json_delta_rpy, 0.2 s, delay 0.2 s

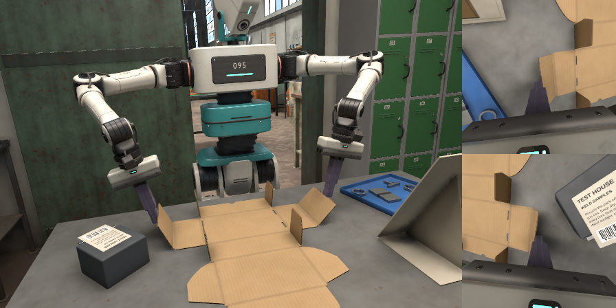R 468 -346 64, 1 24 -97, -2 -97 -24, 0. L 482 174 65, 0 -24 -97, -2 -97 24, 0. Base. Camera 1277 -293 460, -94 20 -28, 23 97 -6

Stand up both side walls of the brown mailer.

{"right": {"position": {"x": 1.0, "y": -0.3, "z": 0.3}}, "left": {"position": {"x": 0.1, "y": -0.3, "z": 0.4}}}
